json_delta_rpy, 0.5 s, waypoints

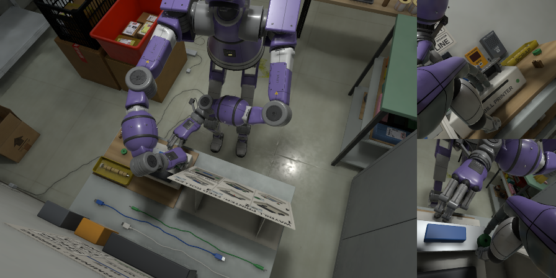R 548 -111 110, 0 0 -100, -78 62 0, 15, tips 15 26 124, 15 67 125, 7 43 74, -10 41 66. L 447 -152 52, 46 -26 -85, -73 43 -53, 60, tips 15 -10 124, 24 -84 125, 7 -85 126, -10 -40 66. Base. Camera 887 151 1086, -43 -15 -89, -22 97 -6

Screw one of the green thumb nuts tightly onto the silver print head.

{"right": {"position": {"x": 1.7, "y": -0.5, "z": -0.1}, "rotation": {"roll": 0.0, "pitch": -0.4, "yaw": -22.2}, "grip": 0.09, "thumb": {"thumb_x": 0.4, "thumb_y": 6.7, "thumb_z": -1.5}, "index": {"index_x": 0.5, "index_y": -6.0, "index_z": -1.2}, "middle": {"middle_x": -0.1, "middle_y": 0.3, "middle_z": -0.4}, "ring": {"ring_x": 0.0, "ring_y": 0.0, "ring_z": -2.0}}, "left": {"position": {"x": 0.3, "y": -0.1, "z": -1.1}, "rotation": {"roll": 0.1, "pitch": 0.2, "yaw": 0.0}, "thumb": {"thumb_x": 0.1, "thumb_y": 0.0, "thumb_z": 0.0}, "index": {"index_x": -0.4, "index_y": 0.0, "index_z": 0.0}, "middle": {"middle_x": -0.6, "middle_y": 1.3, "middle_z": -0.1}, "ring": {"ring_x": 0.0, "ring_y": -0.1, "ring_z": -0.1}}, "base": {"forward": 0.0, "left": 0.1, "turn_left": 0.0}}
